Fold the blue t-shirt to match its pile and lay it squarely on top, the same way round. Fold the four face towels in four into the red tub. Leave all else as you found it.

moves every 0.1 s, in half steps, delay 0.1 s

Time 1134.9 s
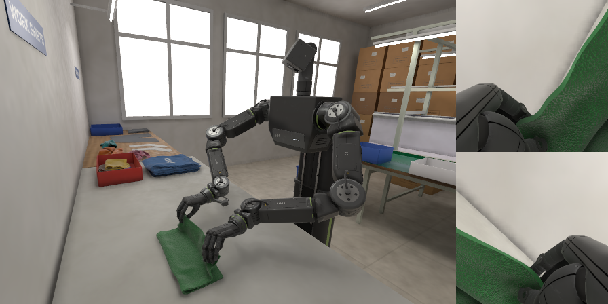C513 R461613439453583469431444454000t515538602i519549606m503545604r489542602l477544592e488548526 L490613388468576443575557533000t514464604i518452606m503455604r489460602l476459592e592569404

R507530504493500510500 L506530506499502510500
R504526504493498507500 L506526503499502510500
R503522503 L503522503
R500516500 L500518500
R496514499 L496512499
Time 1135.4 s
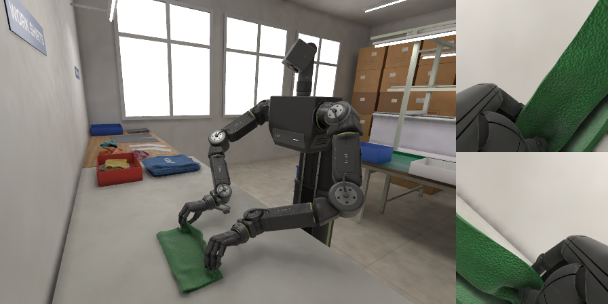C513 R462619439449579465435439456000t515538602i519549606m503545604r489542602l477544592e492553525 L490619388463573443572561532000t514464604i518452606m503455604r489460602l476459592e593572406

R493510499e505502483 L493508496
R493504499e503498489 L494504497
hold
hold
hold
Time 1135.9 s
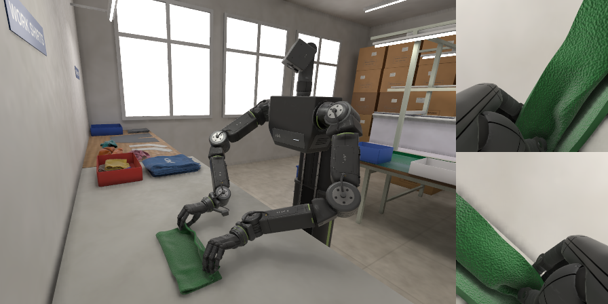C513 R460620438449579465435439456000t515538602i519549606m503545604r489542602l477544592e492553523 L489620387463573443572561532000t514464604i518452606m503455604r489460602l476459592e591572407

R500480500504502496500 L500480500503500494500
R500460500507502490500 L499460499505500489500
R499446499511500486500 L499444499507500484500
R499440499511500483500 L499440499507500481500e496470466
R499442499511498483500 L497442500508500480500e492468468
R497444497511500483500 L497446500508500480500e488468472
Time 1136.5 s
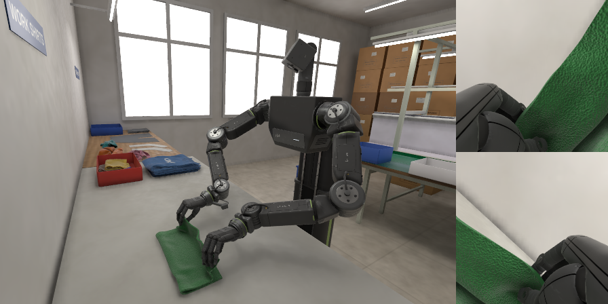C513 R460611438457585471429448453000t515538602i519549606m503545604r489542602l477544592e487545526 L489611387471579446578552534000t514464604i518452606m503455604r489460602l476459592e592568402

R494448497512500484500 L494448497510500481500e484470476
R491450495511500486500 L490450496508500483500e481470479
R486452492510500484500 L484450493510500484500
R479452488510500484500e487452490 L479452491510500484500
R473456485510500484500e490452485 L471454486510502484500
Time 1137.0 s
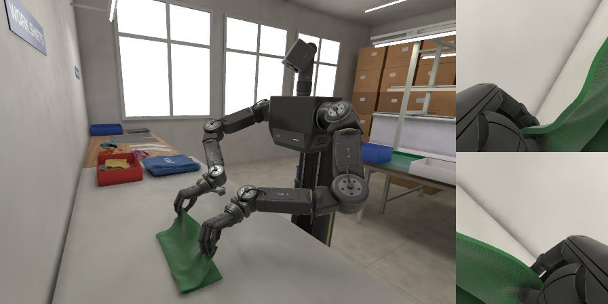C513 R458601437467592478424460449000t515538602i519549606m503545604r489542602l477544592e483536526 L487601386481585451584540537000t514464604i518452606m503455604r489460602l476459592e588562398

R469458484511500486500 L469458484508502483500
R467464482511500486500 L467464482508502483500
R466470484511500486500 L467470482510500484500
R464476482510500484500 L466478484508500486500
R463482481508500486500 L464482482508500486500
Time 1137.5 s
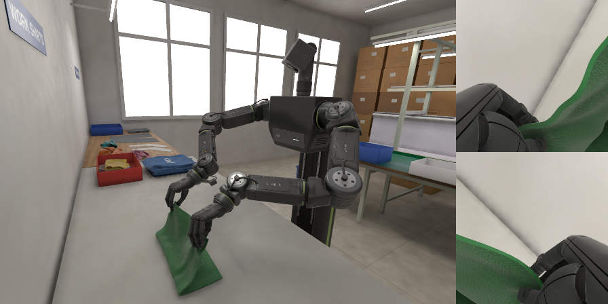C513 R452595434476596484421471447000t515538603i519549606m503545604r489542602l477544592e482528522 L481595382490589456588529539000t514464604i518452606m503456604r489460602l476459592e580556396

R461486480508500486500 L461486480508500486500
R460488478510500487500 L458486477508500486500
R460490478510500487500 L457490478508500486500
R460492478508500489500 L459492480507500487500
R463496481507500490500 L463498481507500490500
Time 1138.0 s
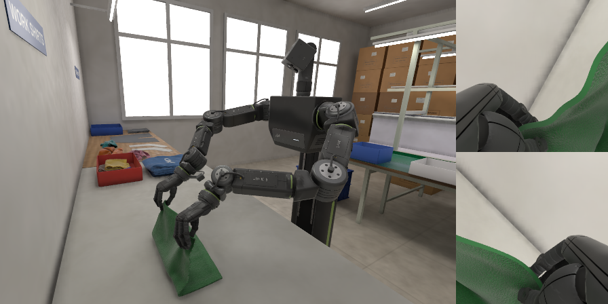C513 R444593429486599491418483445000t515538603i519549606m503545604r489542602l477544592e485526515 L473593378500592462590517540000t515464604i518452606m503456604r489460602l476459592e569551399

R467502482504500493500 L467502482504500493500
R470510485503500494500 L470508485503500494500
R471516486501500496500 L474514486501500496500
R480512492 L483512492
hold
